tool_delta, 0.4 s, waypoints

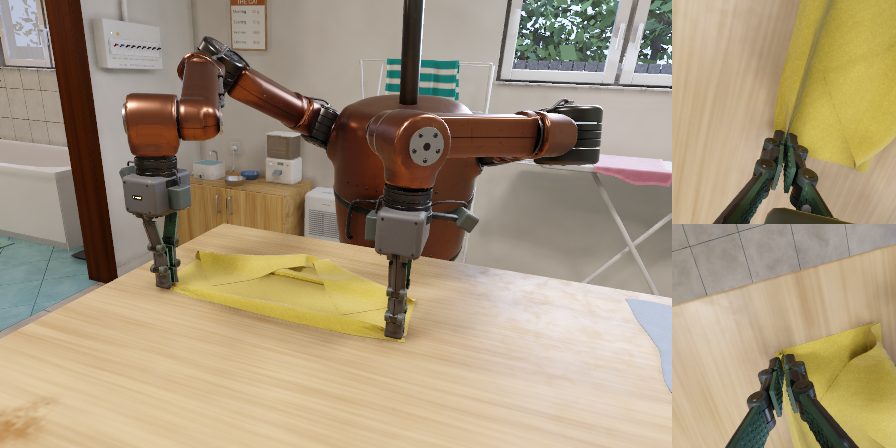R -281 344 692, 0 100 0, 33 0 95, 5. L 100 345 563, 0 100 0, 32 0 95, 2. Camera 366, 1 33 95, 100 -4 0

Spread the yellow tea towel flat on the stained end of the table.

R501502499500500500502 L499502499500500500502
